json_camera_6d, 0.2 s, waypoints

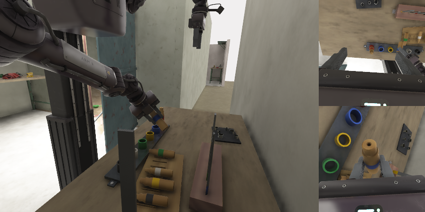R -10 55 681, 51 62 59, 76 -64 1, 32. L 177 -285 742, -2 96 28, -34 26 -90, 110. Base. Camera 379, 2 -96 -28
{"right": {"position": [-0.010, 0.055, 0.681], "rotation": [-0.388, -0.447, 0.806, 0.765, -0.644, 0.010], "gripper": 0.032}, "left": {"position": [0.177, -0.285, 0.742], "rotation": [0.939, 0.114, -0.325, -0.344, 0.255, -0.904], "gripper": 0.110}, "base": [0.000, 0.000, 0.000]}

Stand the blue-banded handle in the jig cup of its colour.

{"right": {"position": [-0.011, 0.049, 0.700], "rotation": [-0.296, -0.573, 0.765, 0.814, -0.570, -0.112], "gripper": 0.022}, "left": {"position": [0.177, -0.285, 0.742], "rotation": [0.939, 0.113, -0.325, -0.344, 0.256, -0.903], "gripper": 0.110}, "base": [0.000, 0.000, 0.000]}
